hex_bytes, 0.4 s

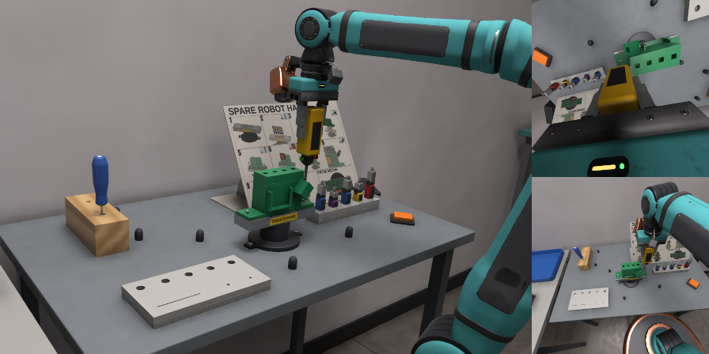R 115 225 1134, 0 100 0, -80 0 -61, 42. Camera 474, 2 29 96, 100 -7 0

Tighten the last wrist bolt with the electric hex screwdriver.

800800800800800800B61
